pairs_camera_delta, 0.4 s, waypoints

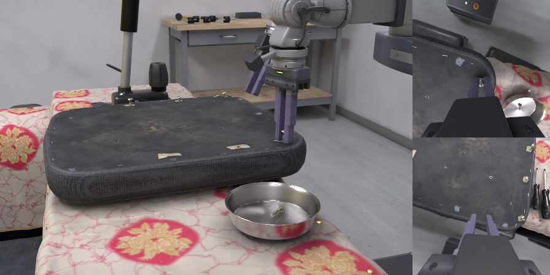R 116 -121 1181, -41 91 8, -47 -28 84, 22. L 154 -4 922, 1 95 32, 61 25 -76, 12. Camera 378, -1 -95 -32

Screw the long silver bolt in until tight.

R: position x=+0 y=+0 z=+0 | L: position x=+0 y=-1 z=+0 rotation rx=-0.2 ry=-47.7 rz=-16.1 grip=+15
